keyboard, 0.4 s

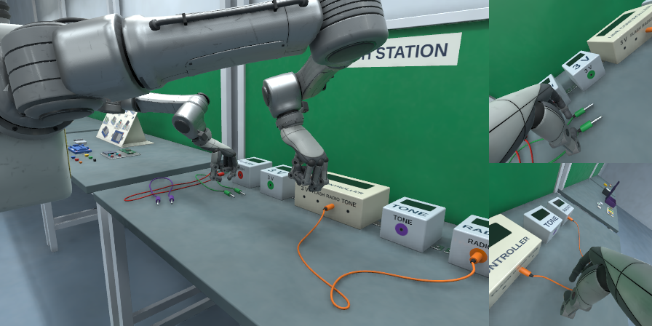R 145 257 765, -9 98 19, 61 21 -76, 9, tips 17 33 122, 18 69 124, 6 47 80, -11 43 71. L -66 328 1048, 3 100 -4, -83 0 -55, 9, tips 17 -33 123, 18 -69 124, 7 -47 80, -11 -43 72. Base. Camera 376, 0 25 97, 100 0 0

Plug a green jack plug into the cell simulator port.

L> d2 f36 s5 k1 e1
